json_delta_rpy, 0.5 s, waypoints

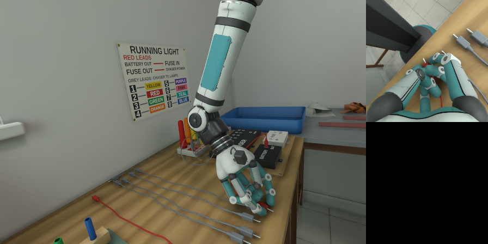R 392 123 11, -62 15 -77, 75 -18 -63, 20, tips 0 29 98, 19 -6 146, 11 -8 118, 0 -11 116, -19 -7 147. Base. Camera 308 489 319, 59 -77 -24, -80 -58 -13

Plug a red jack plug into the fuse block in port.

{"arm": {"position": {"x": 9.2, "y": -2.7, "z": 0.2}, "rotation": {"roll": -0.3, "pitch": -0.7, "yaw": 0.4}, "thumb": {"thumb_x": 0.0, "thumb_y": -1.1, "thumb_z": 1.8}, "index": {"index_x": 0.0, "index_y": 0.0, "index_z": 1.0}, "middle": {"middle_x": -4.9, "middle_y": -0.9, "middle_z": -1.2}, "ring": {"ring_x": 8.6, "ring_y": -1.0, "ring_z": -10.5}, "little": {"little_x": -0.3, "little_y": 1.2, "little_z": 0.0}}, "base": {"forward": 0.1, "left": -0.4, "turn_left": 0.0}}
